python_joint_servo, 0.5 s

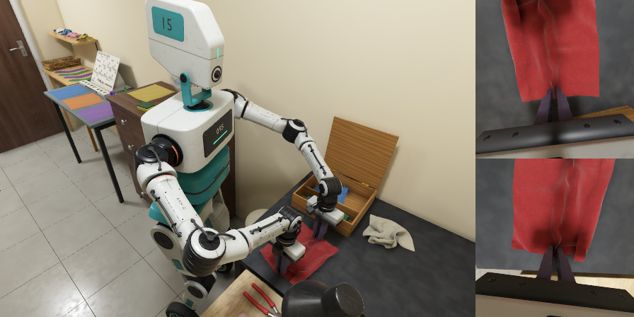R joints 76 33 -100 96 76 -74 -1, 446 -138 13, 0 0 -100, 92 -39 0, 12. L joints 73 12 -90 63 76 -79 -61, 537 63 13, 0 0 -100, -92 40 0, 12. Torso joints 380. Base. Camera 543 -704 883, -35 74 -58, 91 42 0
right.servo_j([1.332, 0.574, -1.742, 1.676, 1.332, -1.300, -0.012])
right.gripper.move(0.012)
left.servo_j([1.270, 0.202, -1.577, 1.097, 1.335, -1.381, -1.060])
left.gripper.move(0.012)
torso.move(0.380)
base.move(0.000, 0.000, 0.000)

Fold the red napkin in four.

right.servo_j([1.325, 0.573, -1.743, 1.667, 1.336, -1.296, -0.021])
right.gripper.move(0.007)
left.servo_j([1.264, 0.202, -1.578, 1.091, 1.333, -1.376, -1.064])
left.gripper.move(0.007)
